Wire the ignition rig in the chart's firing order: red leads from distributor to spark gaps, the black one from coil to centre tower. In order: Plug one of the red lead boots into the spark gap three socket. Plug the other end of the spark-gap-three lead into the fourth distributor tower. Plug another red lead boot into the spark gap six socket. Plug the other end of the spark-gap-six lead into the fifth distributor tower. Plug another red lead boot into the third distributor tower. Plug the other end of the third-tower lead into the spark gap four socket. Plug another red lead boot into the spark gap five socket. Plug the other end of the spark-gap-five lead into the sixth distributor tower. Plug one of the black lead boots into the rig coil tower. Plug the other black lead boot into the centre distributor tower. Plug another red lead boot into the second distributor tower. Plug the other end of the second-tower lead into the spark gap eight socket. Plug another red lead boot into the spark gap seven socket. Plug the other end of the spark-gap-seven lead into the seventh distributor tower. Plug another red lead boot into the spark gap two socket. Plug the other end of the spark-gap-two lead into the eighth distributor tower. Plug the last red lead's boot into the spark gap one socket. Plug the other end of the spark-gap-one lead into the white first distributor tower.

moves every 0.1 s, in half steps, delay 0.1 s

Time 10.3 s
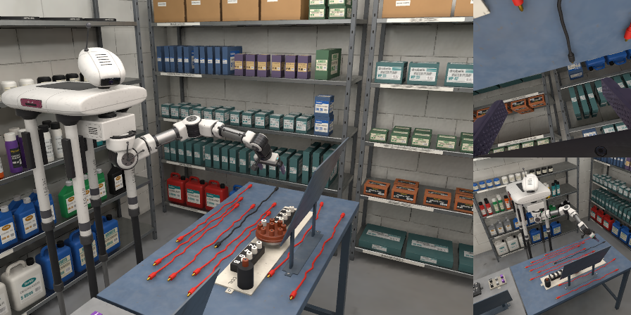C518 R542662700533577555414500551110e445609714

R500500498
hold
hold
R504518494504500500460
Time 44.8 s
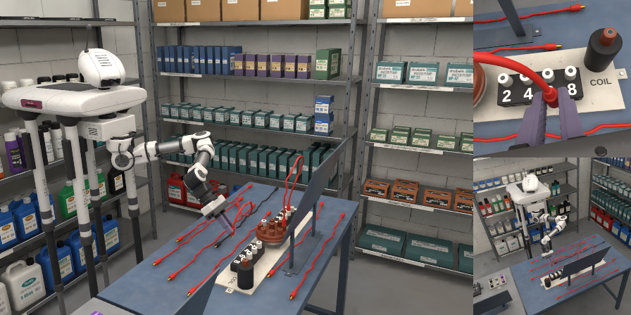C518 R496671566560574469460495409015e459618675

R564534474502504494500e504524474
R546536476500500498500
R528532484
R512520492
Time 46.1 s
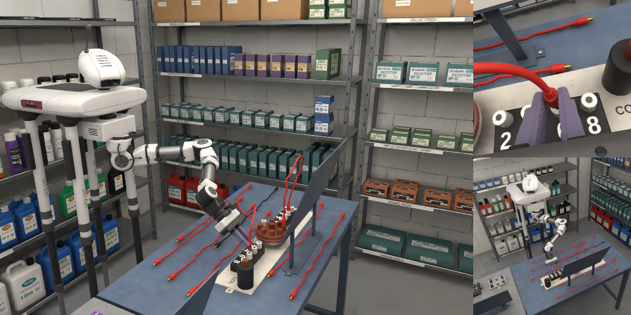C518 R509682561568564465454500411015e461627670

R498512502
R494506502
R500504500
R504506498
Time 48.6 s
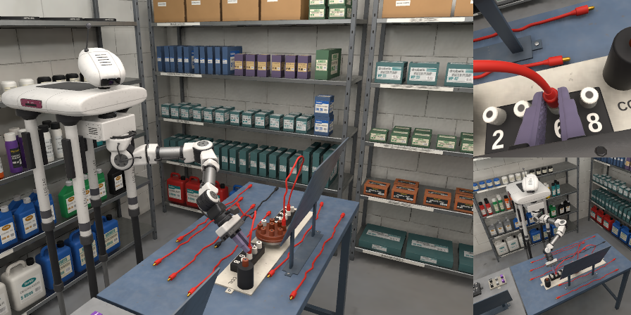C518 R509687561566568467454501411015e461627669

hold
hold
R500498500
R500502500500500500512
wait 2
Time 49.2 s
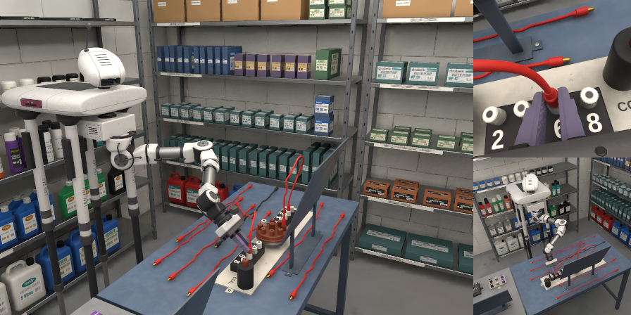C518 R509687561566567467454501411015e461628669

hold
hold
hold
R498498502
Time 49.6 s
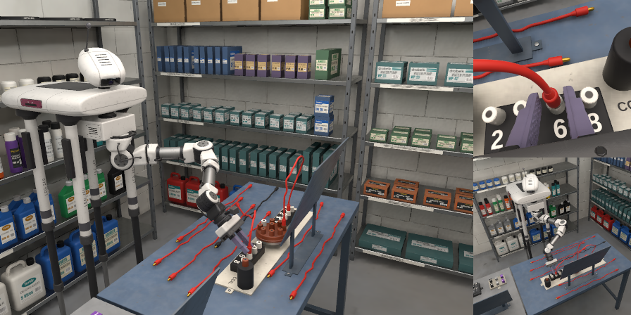C518 R509687561566567467454501411027e461628669

R484482508
R466464518
R444456532e496464534
R428454538502502502505e494458540
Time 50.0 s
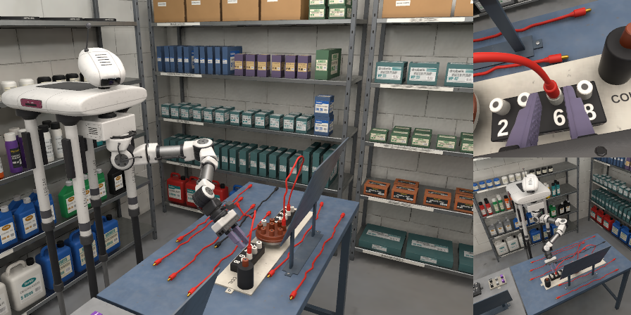C518 R502681565566567466454500411027e460624674

R428442534512506508500e490442528
R436430526522510516500e486428510
R448422518526512520500
R462422514528514522500
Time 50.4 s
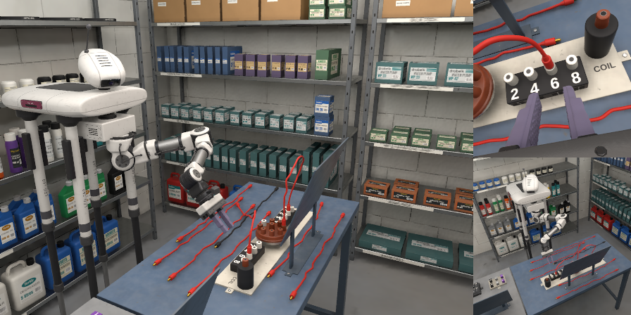C518 R489669570559575470449506414030e458614677

R474430524530514522500
R480440540530516522500
R488454564530516522500e496494524
R495466584530514522500e498506538
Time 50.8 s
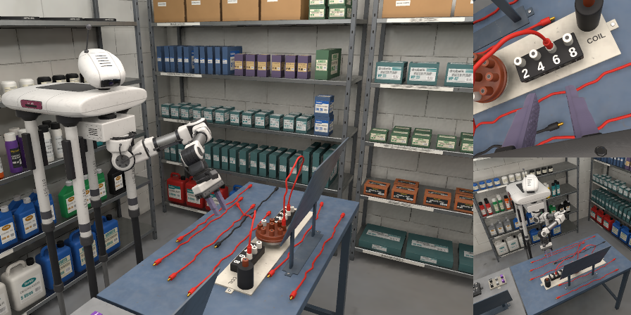C518 R484654577543588482439514422032e455604678

R505480602528514522500e492498552
R509490612528514520500
R509494616528512520500
R509496618528512520500
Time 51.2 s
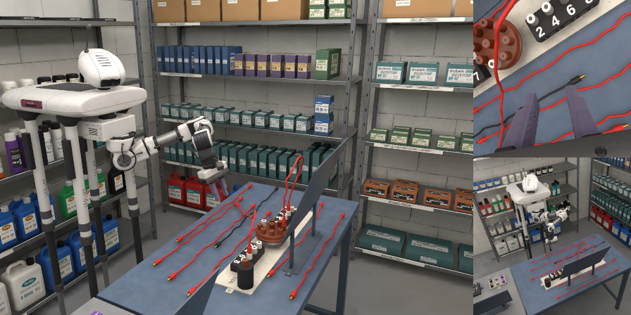C518 R484650602526597499428519434032e453604691

R513500618528514520500e482494554
R513506618528514522500e476482550
R513512618528512522500e476482544
R515516616528512520500e480492540
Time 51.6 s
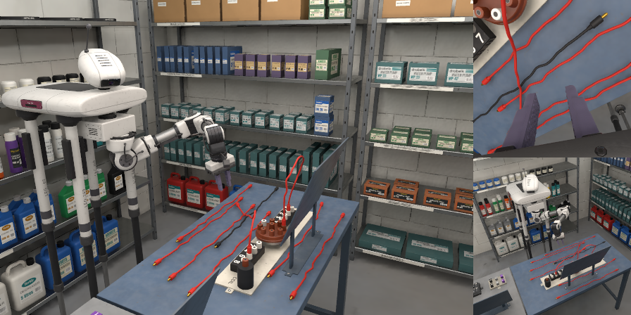C518 R486651624513598514419519444032e449602700

R517522614528514520500e486502534
R517530612528514520500e490508530
R517536610528514520500e492512526
R519540606528514520500e494512520
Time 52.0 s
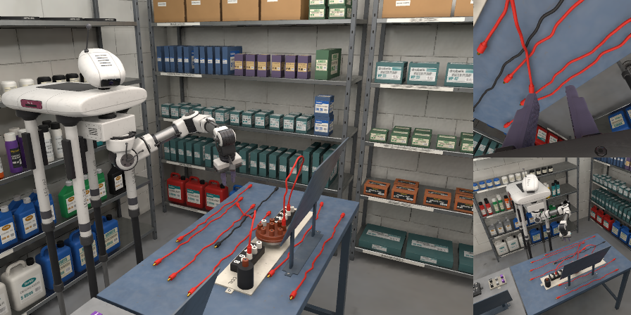C518 R489656648501595533412516456032e445602708

R519544604528512520500e492502514
R519548602528512520500e494500510
R521548602528514520500e498506508
R521550598528514520500e500502502
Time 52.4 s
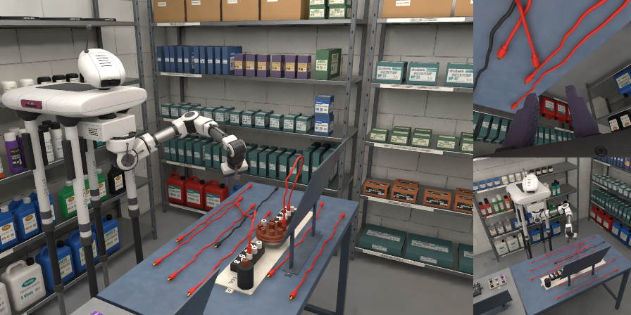C518 R493666671491585551406509468032e444603712

R521556594526514518500e504498492
R519564582524512516500e508512492
R516578550518508510500e520538488
R514590514510506506500e526554484
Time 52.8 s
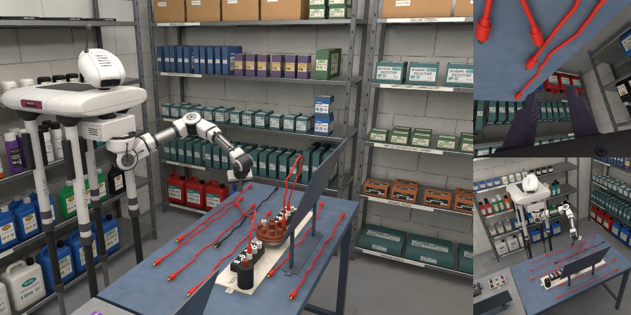C518 R497682691485572568402500478032e446608711

R508582492e524552482
R504564486e516540486
R502534490
hold
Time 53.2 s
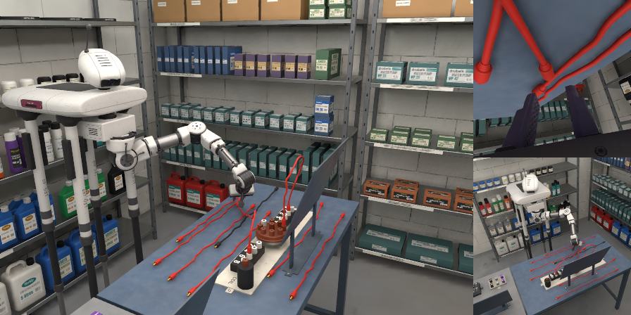C518 R499695689485570569402499479032e450616708

hold
hold
R506502520500502500468
R512504540502502500500
R514506552502502500500
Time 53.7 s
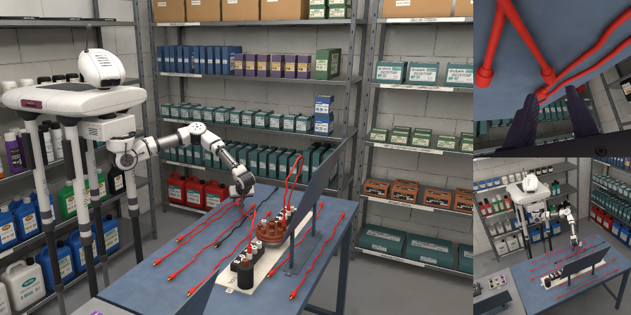C518 R499696692486570570402500480032e449616710

R514508552502504500500
R512510548502504500500e492496514
R512514536502502500500
R508518522
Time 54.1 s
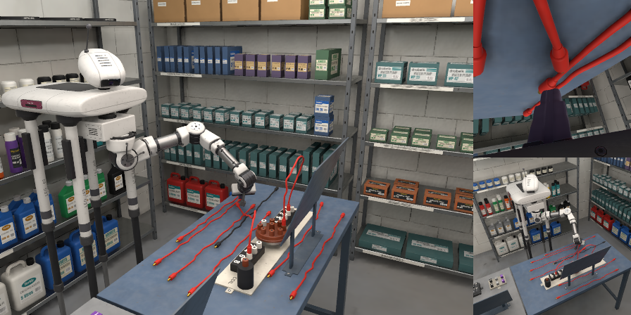C518 R502697701487569571402500482000e447616712

R502524510
R500524502
R496522500
R478514496
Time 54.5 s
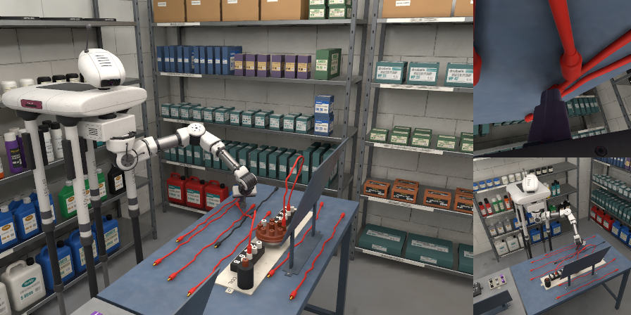C518 R503702704487569571402500482000e448619713

R460506494500502500532
R468504498500502500500
hold
hold
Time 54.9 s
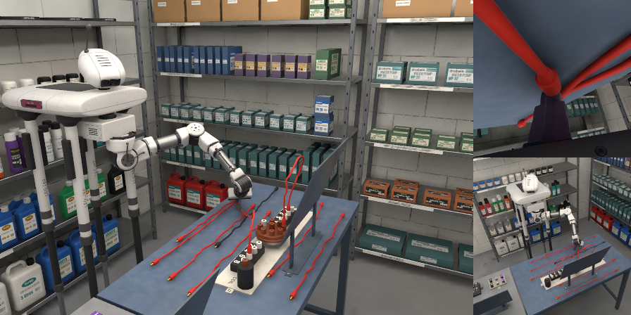C518 R497703703488569572401500483000e446619715

R500500500
hold
hold
hold
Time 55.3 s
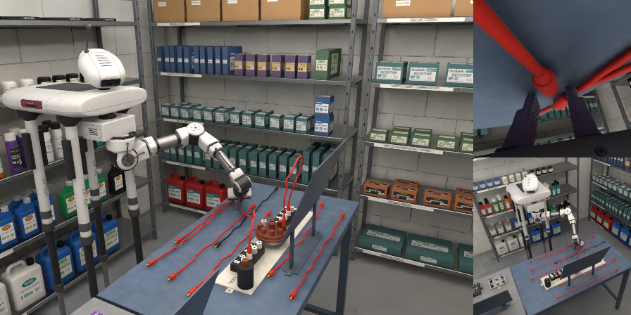C518 R497703703487569571401500483032e446619715

hold
hold
R500500498
R502500486
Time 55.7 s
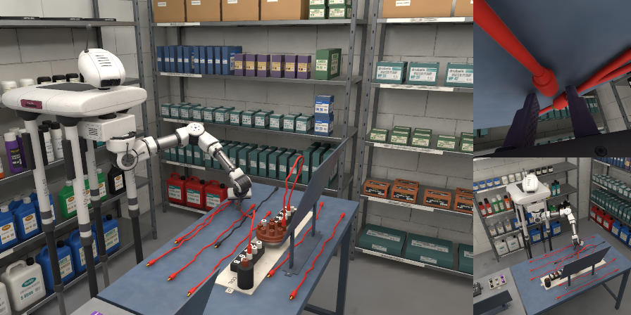C518 R497703703487569571401500483032e446619715

R504500474
R506500466
R506500464
R506500466
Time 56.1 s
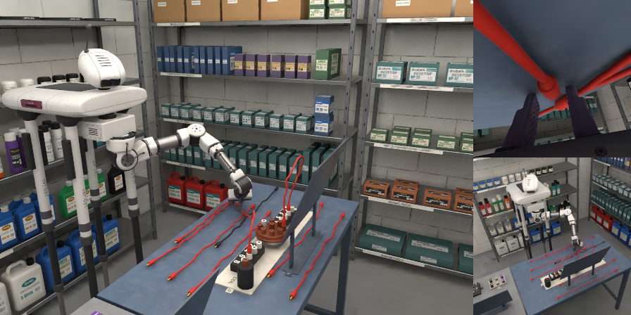C518 R498703698487569571402500483032e448620713

R504502470e514502474
R502504482
R502504494
R500504500
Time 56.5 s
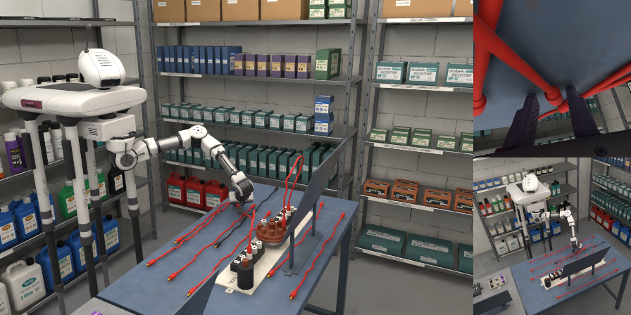C518 R499704692487569572401500483032e450620708

hold
R500504500500500500468
hold
hold
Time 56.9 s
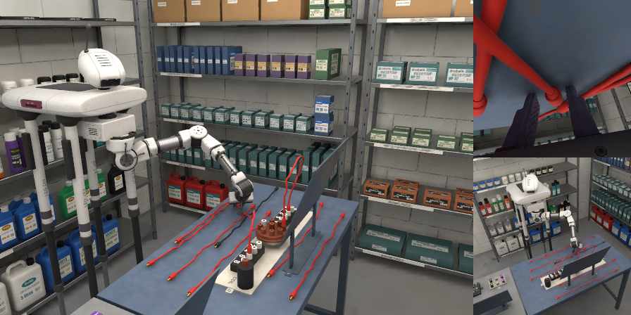C518 R499704692487568572402500483031e450621708

hold
hold
hold
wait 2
R498482500
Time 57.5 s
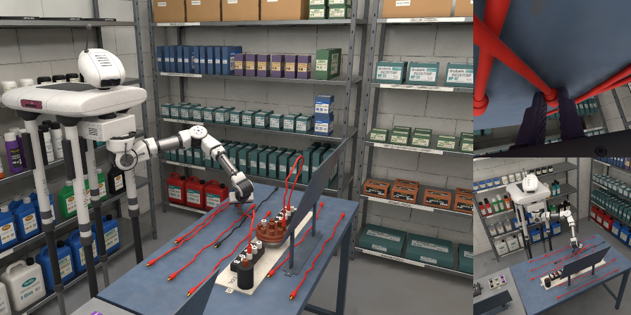C518 R499704692488568572402500483015e451621708

R498456500
R500426496494496498500
R500410488488492496500e480446516
R500402482482490496500e476440516
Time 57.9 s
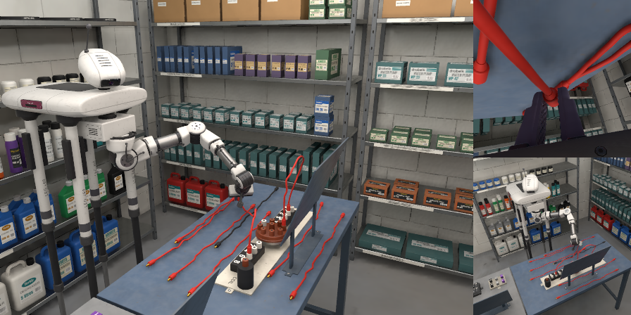C518 R499690691487572568402501480015e447613711

R500400478480488496500e474446516
R500398478478486494500e474454518
R500398476476486494500e474456516
R502398476476486494500e474454510
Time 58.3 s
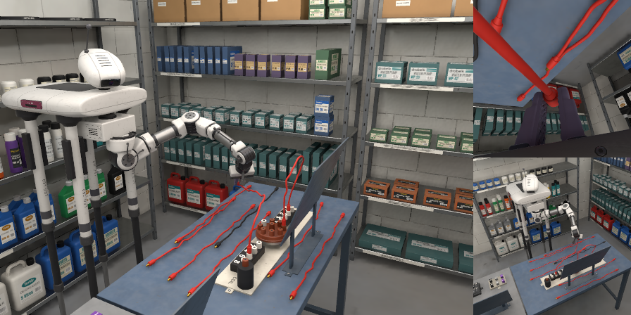C518 R499671687485581556404502472015e443604713

R502398474476486492500
R500402466474486490500
R498410462472484490500e478468506
R498424454470484488500
